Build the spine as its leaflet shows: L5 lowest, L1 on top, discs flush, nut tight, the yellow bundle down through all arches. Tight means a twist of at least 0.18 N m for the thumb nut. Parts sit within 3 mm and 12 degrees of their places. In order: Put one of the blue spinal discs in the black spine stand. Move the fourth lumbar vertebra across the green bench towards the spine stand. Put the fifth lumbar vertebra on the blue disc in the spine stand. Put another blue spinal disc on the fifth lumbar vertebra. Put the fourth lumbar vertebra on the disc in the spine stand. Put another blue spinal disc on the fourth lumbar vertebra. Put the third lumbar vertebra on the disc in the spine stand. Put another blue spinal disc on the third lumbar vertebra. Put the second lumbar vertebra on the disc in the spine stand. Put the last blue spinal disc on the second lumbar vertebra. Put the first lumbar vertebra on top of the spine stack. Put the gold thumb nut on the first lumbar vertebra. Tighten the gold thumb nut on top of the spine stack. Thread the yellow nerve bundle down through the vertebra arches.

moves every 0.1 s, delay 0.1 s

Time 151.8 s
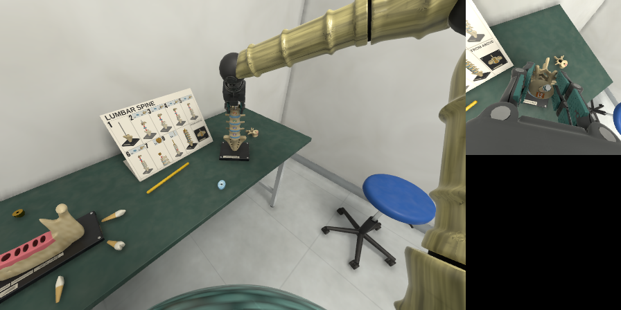C540 R505581431504580560600500494043e597494334 E494540

hold
hold
hold
hold
hold
R499497492
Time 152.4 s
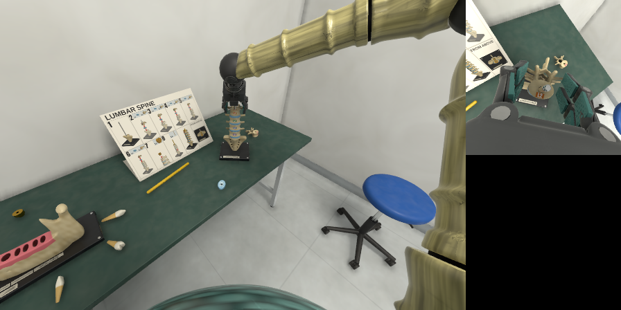C540 R505581431504580560600500494065e597493334 E494540

R498493483
R497486470e507488485
R497483460499499500503e511486481
R496489457497494500500e516491482
R495500460495490500500e520499489
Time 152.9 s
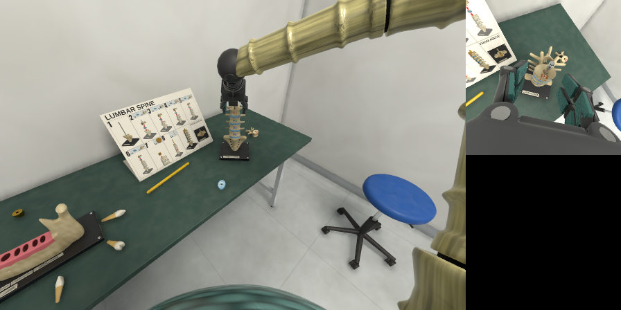C540 R504576419503580560600500494067e600489328 E494540

R495512471494486499500e520509498
R495519482493483499500
R494523486492483499500
R494523486492483499500
R494522485492482498500e513521512
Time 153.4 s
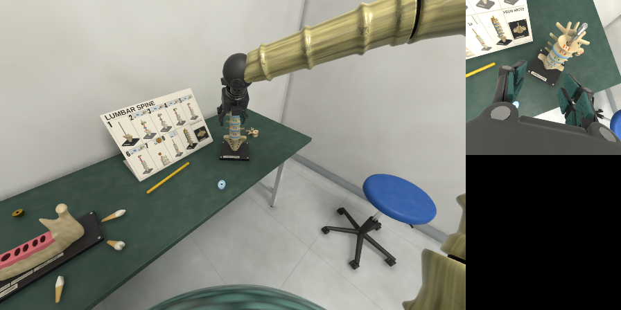C540 R501582405490586550598500520068e609493327 E494540

R494522485493482498500e512522513
R495522486493483497500e508520512
R495522486493483497500
R494522485493483496500
R494522485494483496500
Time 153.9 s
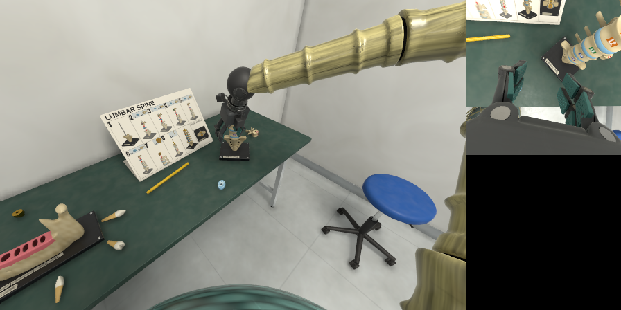C540 R498594397481592533586500551068e614503333 E494540

R494522486494482496500e500518514
R495522486494482496500e499518514
R495522486495483495500e495515513
R494521485496483494500e492514513
R494521485496483494500
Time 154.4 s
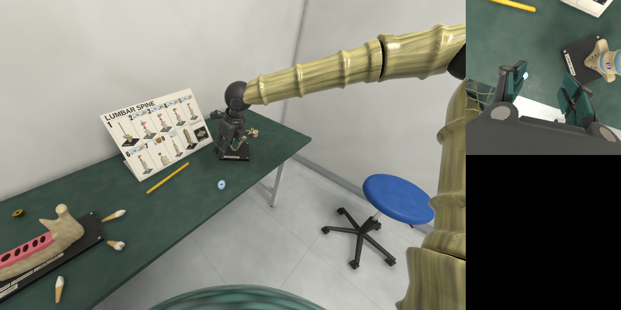C540 R496605390480596518567500574068e613512340 E494540

R496521486496483494500
R496522486496483494500
R495521485497483493500
R494522485497483493500e484510514
R494521486497483493500e484511514
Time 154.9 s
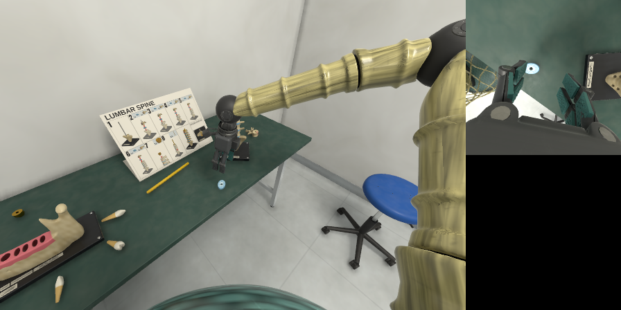C540 R493617381489599505537500593068e606516346 E494540

R496519488498485494500e484508511
R496516489499487495500e485505508
R497511491500491496500e489503506
R498507495500494498500e493502504
R499503499500497499500
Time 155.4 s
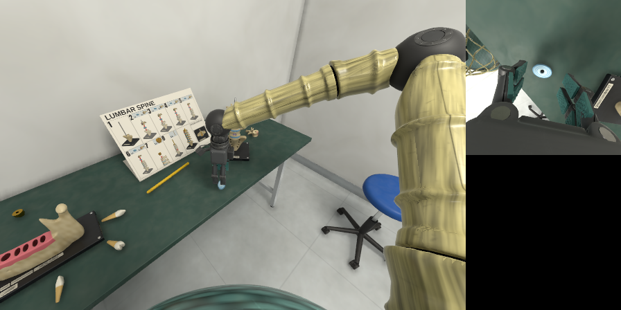C540 R491627375499600500512500599068e599521352 E494540

hold
hold
hold
R500505499500501500500
R500512499
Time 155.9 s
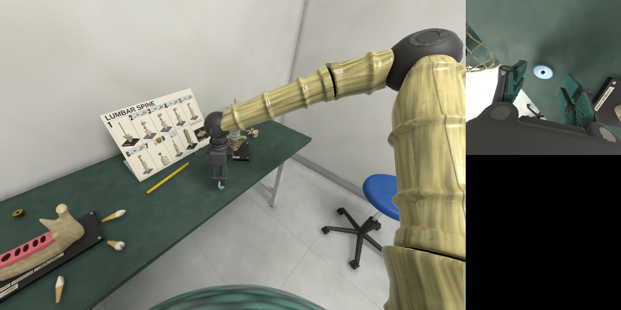C540 R490628375500600500509500600068e598521353 E494540

R500519500500501500500
R501522500e497511506
R501518500500501500500e499511505
R500511500
R500506500
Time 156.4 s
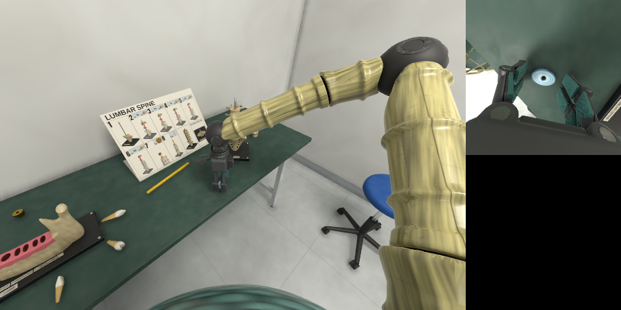C540 R491637374500600500511500599068e596525355 E494540

R500504499500500500460
R500503500500500500460
R500502500500500500460
R500501500500500500460
R500501500500500500490
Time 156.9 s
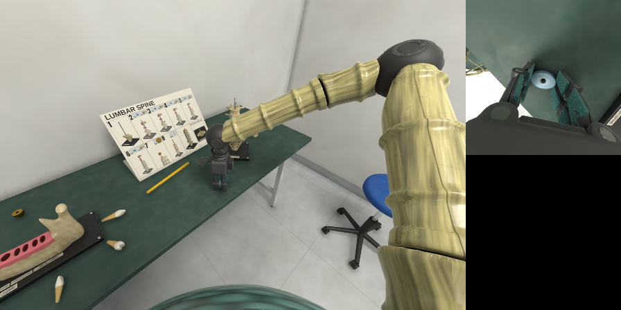C540 R491639375500600500511500599043e595525356 E494540

R500501500500500500490
R500501500500500500490
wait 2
R500492500500501500500
R500481500500502500500
R499465499500505500500e507484490
R499453499500507500500e509479487
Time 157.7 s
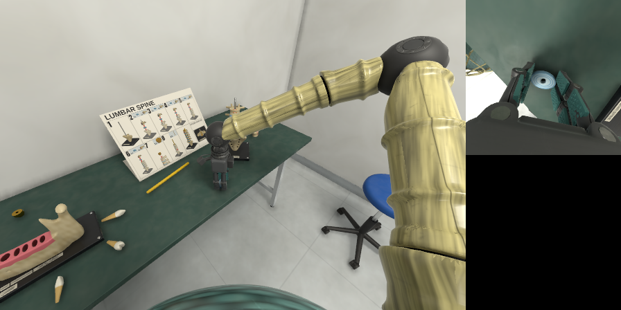C540 R491635375500600500513500599043e596523354 E494540

R500447501500508500500e509475484
R500446502500508499500e507475483
R500445503500510499500e506476483
R501445504499511500500e505476482
R501445506499513500500e504476482
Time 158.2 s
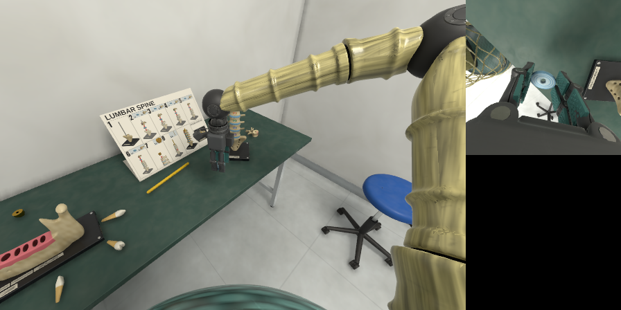C540 R491608375500600501528499596043e601511346 E494540

R502446508500515500500e502478483
R502448510500517499500e500478484
R503451512500518499500e498479485
R503456514500519500500e496481486
R503462515500519500500e495483487
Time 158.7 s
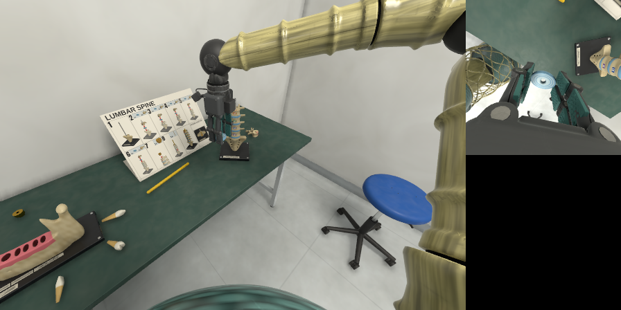C540 R492579380500600500555500584043e602499336 E494540

R504467518500519500500e494486490
R504470520500519500500e493488493
R505474523500519500500e492490495
R506478526500519499500e490492496
R507482530500519499500e489494499
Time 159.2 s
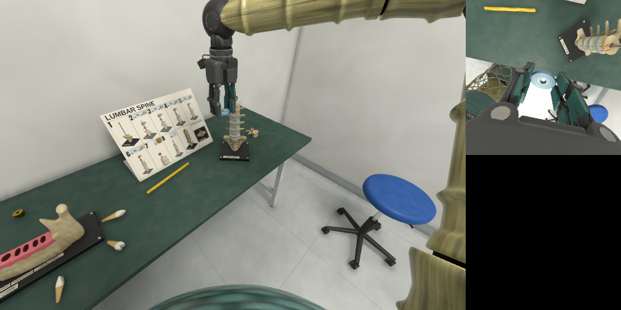C540 R494561390499600500581501559043e599492331 E494540

R508485533500520500500e489496501
R509488536501520500500e488498504
R509492539501519500500e486501506
R510496543501519499500e483504510
R511500546500519499500
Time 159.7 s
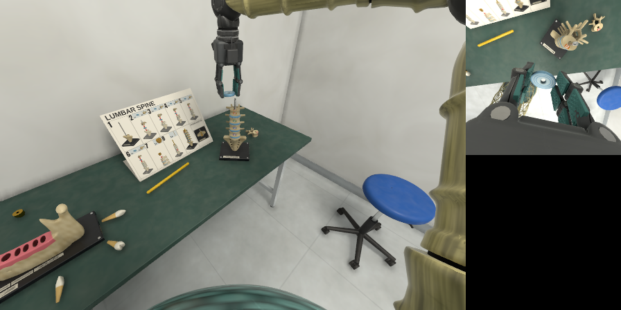C540 R499553409499600499597501525043e592490333 E494540

R511503545500517500500
R509504540501515500500
R507504528501510499500e489508510
R504503517501506499500
R502502508
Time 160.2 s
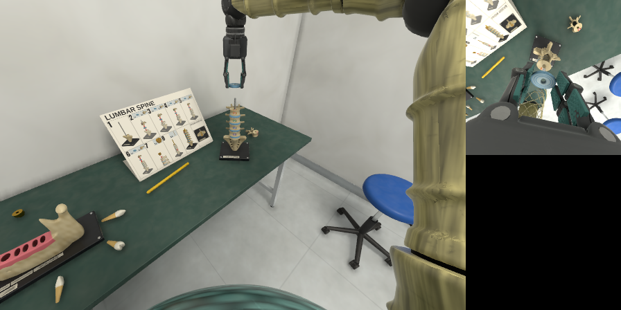C540 R505554430500600499600500496043e583495340 E494540

R500501502501501500500
hold
hold
R500506497
R500512494
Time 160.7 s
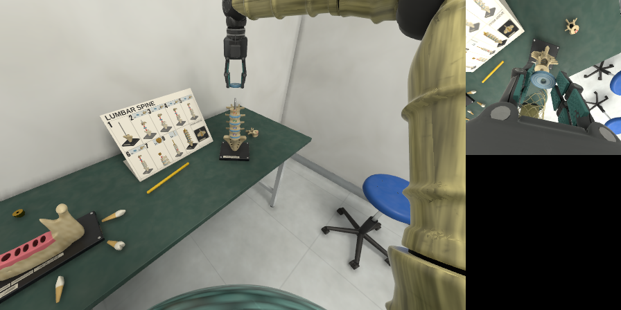C540 R505555433500600500600500493043e582495341 E494540

R499516492
R499518491
R499516493e507504502
R499513497
R500511499
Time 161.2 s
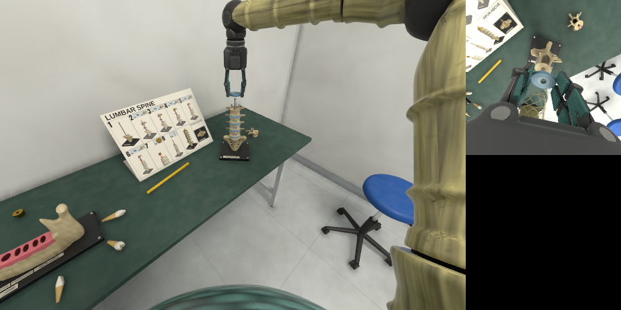C540 R505563429500600500600500494043e585496340 E494540

R499511500
R499515500
R500521500
R500521500
R500517500e503507504
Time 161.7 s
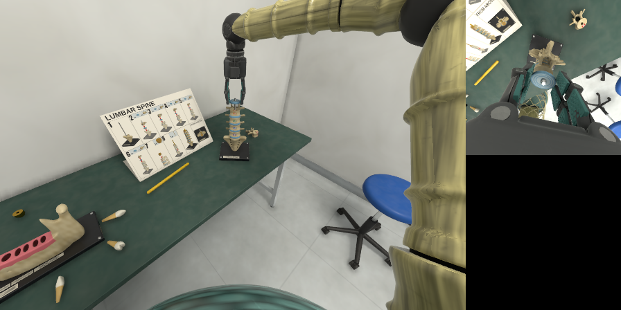C540 R505570429500600500600500494043e586498342 E494540

R500511499e503506503
R500508499
hold
hold
R499501500500500500522
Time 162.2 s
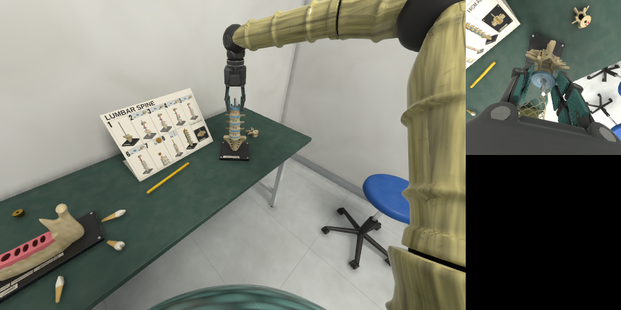C540 R505577429500600500600500494043e587500343 E494540

hold
hold
hold
hold
R500499500
hold
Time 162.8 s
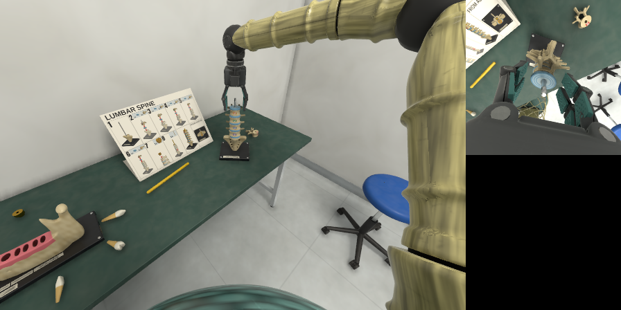C540 R505577429500600500600500493065e587500343 E494540

hold
R499496492
R499492484
R498486471
R498481462500499500500e515483481
R502472468500496500500e517486482
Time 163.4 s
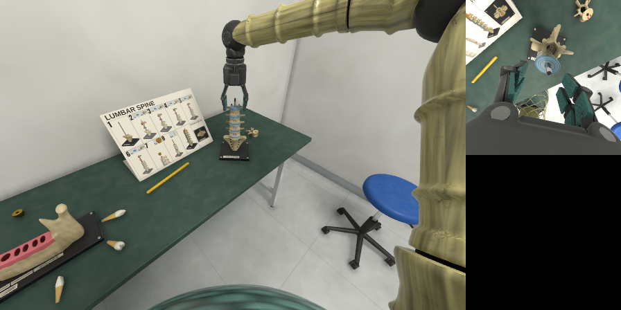C540 R504574422500600500600500493065e589496339 E494540

R507465484499492500500e513491487
R513465507499487500500e507499496
R517469526499484500500e503507505
R521478535499482500500e500513512
R522488536499482500500e499516514
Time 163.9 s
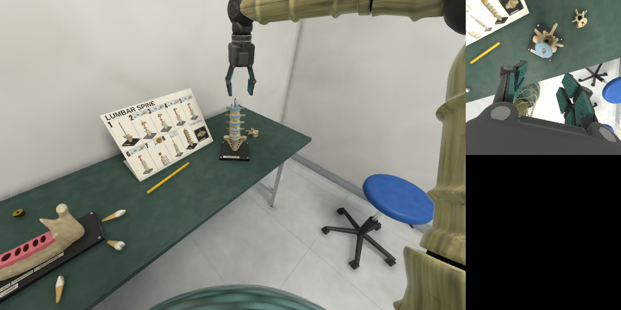C540 R510556420500600500599500515065e595493334 E494540

R521500536500482500500e499519516
R520510536501481500500e499521517
R520522535501481499500e500524518
R520531534500482499500
R519537532500484500500
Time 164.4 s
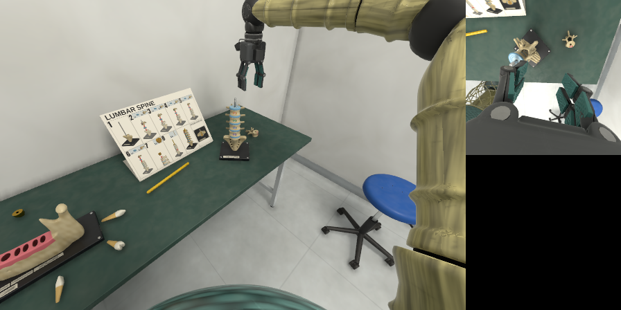C540 R521560439500600500588500548065e595503343 E494540

R517541529501486500500
R515544525501487500500e503528516
R513546523501487500500e503529516
R513548523501488500500e501528515
R512548520501489500500e500527514
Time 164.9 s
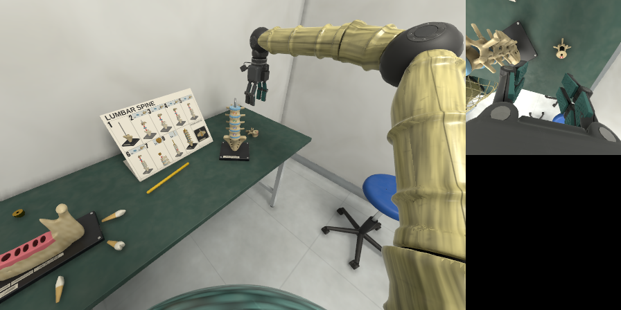C540 R530583454500600499572501569065e595518352 E494540

R511547518501490500500e500528513
R511548517501491500500e500529513
R511549517501491500500e498528513
R510549516500492500500e496528512
R508544514500493499500e495527510
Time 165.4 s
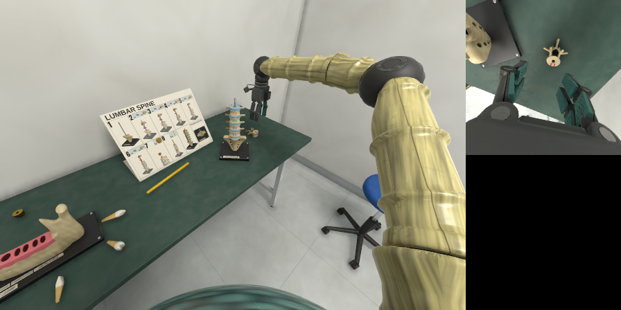C540 R536609464499600500558501581065e595534359 E494540

R506538511501494499500e497524508
R504526508501495500500e498516505
R503515504
R501506502501499500500
hold
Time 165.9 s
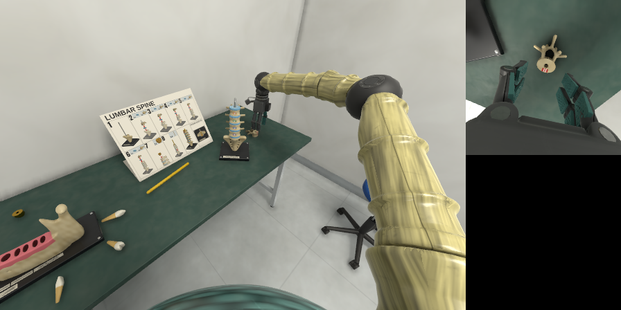C540 R539624468500600499551501586065e593544363 E494540

hold
hold
R500506500
R500512500500501500500
R499517500
R499518500
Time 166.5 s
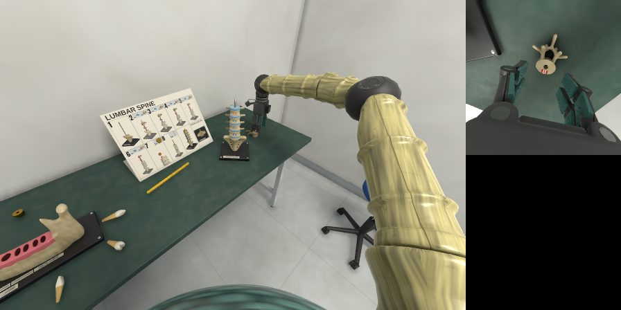C540 R539627469500600500551500586065e593546364 E494540

R499518500
R500516500
R500512499
R500509499500500500460e502507501
R500506500500500500460
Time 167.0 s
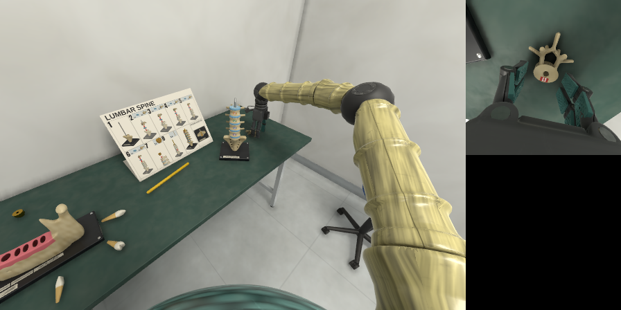C540 R539636469500600500552500586065e592549364 E494540

R500504500500500500460
R499501500500500500460
R500501499500500500490
R500501500500500500490
R500501500500500500490
hold
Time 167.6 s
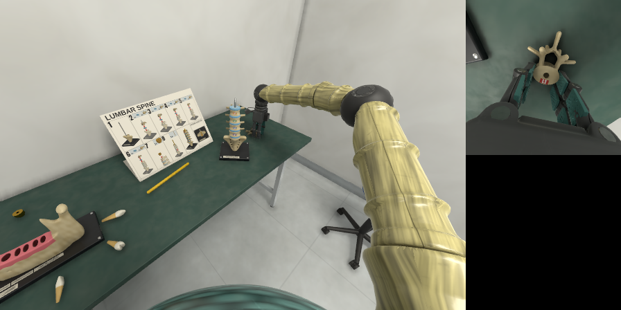C540 R539638469500600500552500586040e592551365 E494540

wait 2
R499493500
R499483500
R498466498500502500500
R496454495500505500500e502477494
R493448492500509499500e503474491
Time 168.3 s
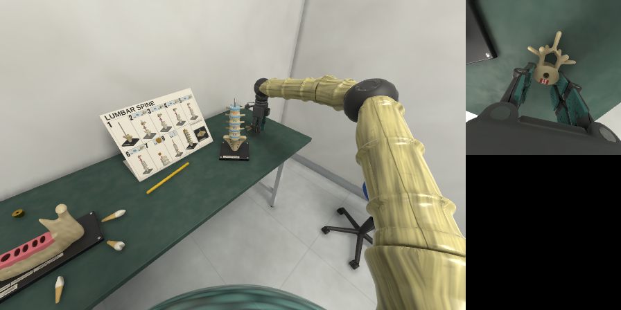C540 R539631468500600500553500585040e592547364 E494540

R491449489500512499500
R488450486500515500500
R486451484499517500500
R485451483499517500500e498472489
R485452484499517500500e498474489
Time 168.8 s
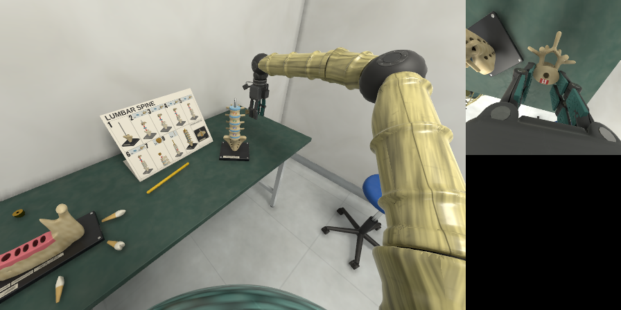C540 R533601461500600500574500568040e593530359 E494540

R485452482499518500500e497473488
R484452481500518500500e495472488
R483454480500518500500e494471486
R482455478499519500500e493472486
R480457477499519500500e493473486
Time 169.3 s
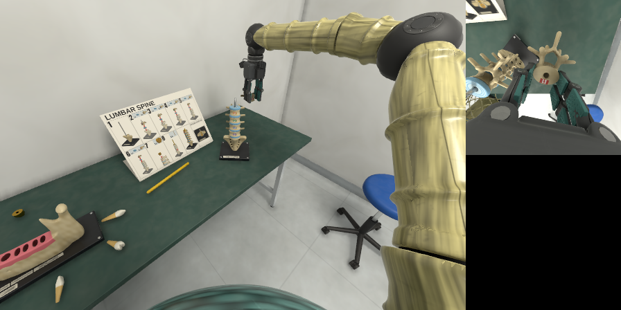C540 R524575451500600500592500539040e591515352 E494540

R478460475500518500500e492473485
R475464471500518500500e492473484
R474468469499518500500e493475484
R474477469499516500500
R475487471499513500500
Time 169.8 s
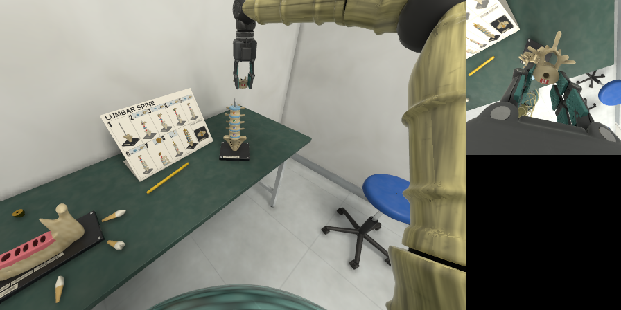C540 R512556436500600500600500505040e587500343 E494540

R482494479500508500500
R489497487500505500500
R495500494
hold
hold
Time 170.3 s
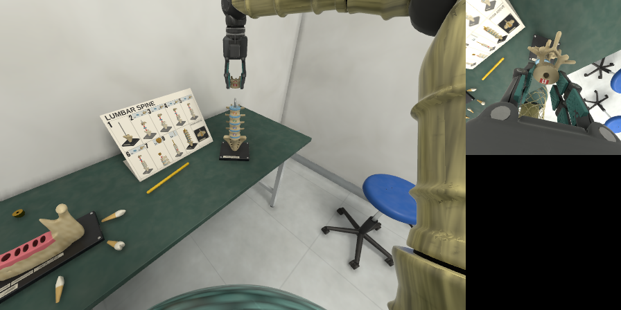C540 R505554428500600500600500493040e585493338 E494540

hold
R500506497500499500500
R500514495
R500518493500498500500e509506502
R500518494
R500516496500499501500
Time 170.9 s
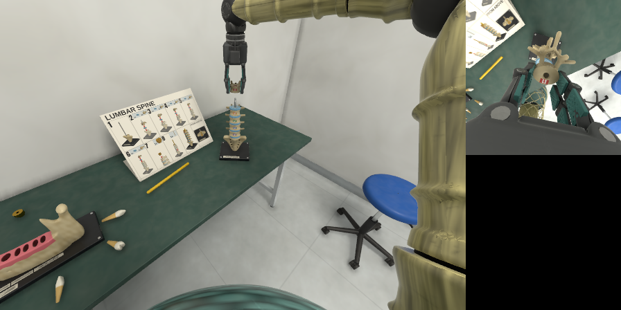C540 R505559426500600500600500495040e587495339 E494540

R499513498
R499513499
R500515500
R500517500
R500517500
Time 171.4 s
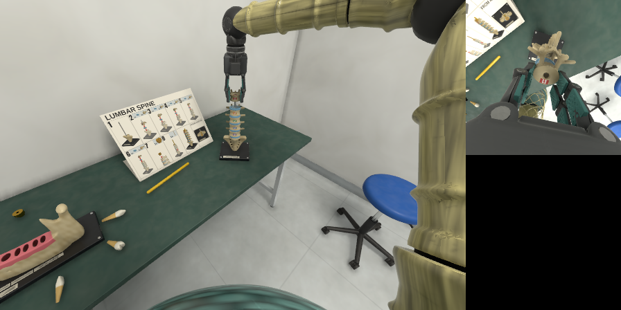C540 R505567425500600500600500496040e589497340 E494540

R500514500e502506504
R499509500e502505503
R500504499e501502501
hold
hold
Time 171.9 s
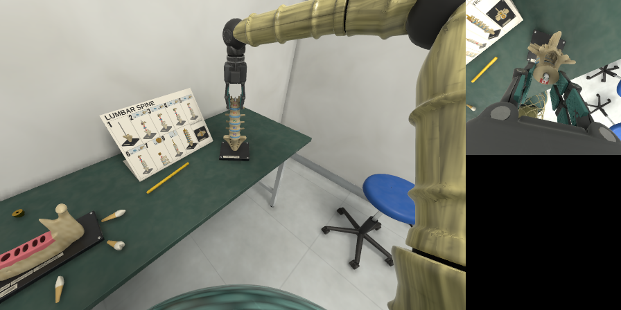C540 R505573425500600500600500496040e589499341 E494540

hold
R499500500500500499522
hold
R499500500500500500500
R500500500
hold
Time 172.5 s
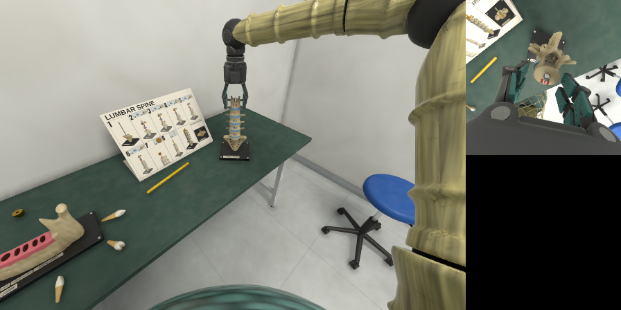C540 R505573425500600500600500496062e589498341 E494540

hold
hold
R500493499
R500484500
R500470500e498492495
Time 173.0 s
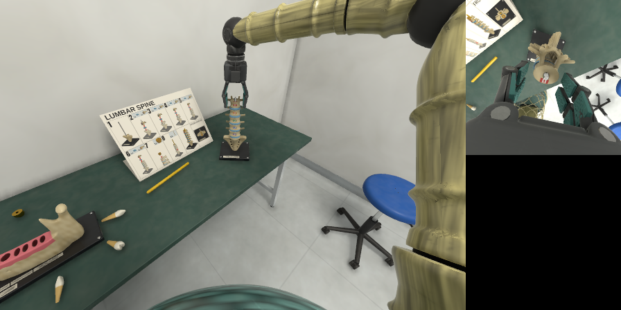C540 R505572425500600500600500496062e589498341 E494540

R499460500e497490493
R500458499e496489493
R500464499e495491494
R499475500
R499485501
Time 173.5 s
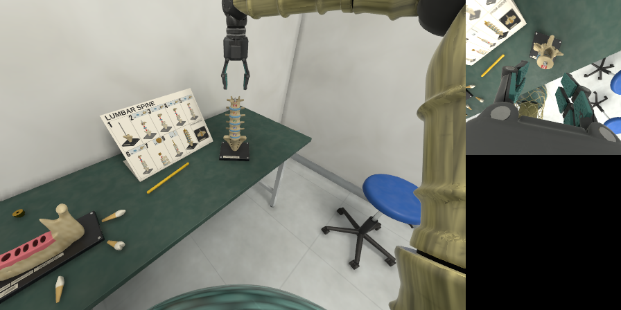C540 R505552425500600500600500496062e588493338 E494540

R500493500
hold
hold
hold
B500500501
B500500507
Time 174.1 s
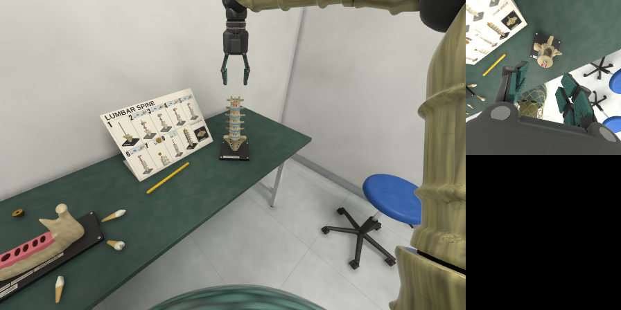C540 R505550425500600500600500496062e587492337 E494540

B501500520
R498500500 B503500535
R496501501 B503500547
B503500558
R498499499 B504500566
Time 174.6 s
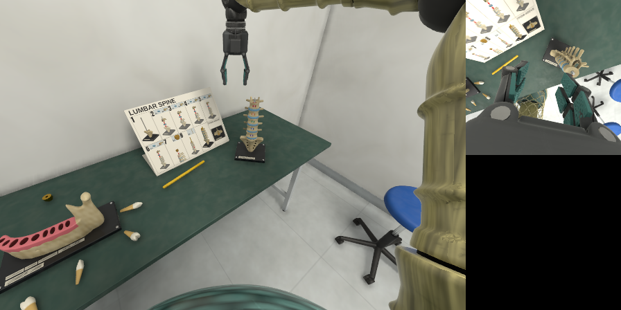C540 R504550425500600500600500496062e589492334 E494540

B505500571
B505500573
B505500572
B505500568
B504500561
